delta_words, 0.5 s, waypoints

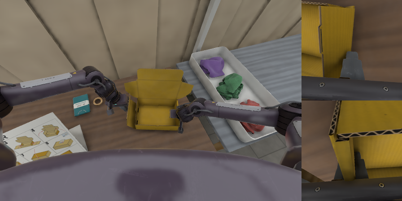R 164 734 324, 0 92 39, -100 -1 2, 9. L -144 648 318, 28 96 -1, -96 28 2, 0. Base. Head 0 60. Camera 1537, 0 87 50, 100 0 0

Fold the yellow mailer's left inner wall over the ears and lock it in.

R right 1 down 16 near 1 tipaway 2 tipright 1 close 3 L right 27 down 4 tipright 14 open 70 B500500500
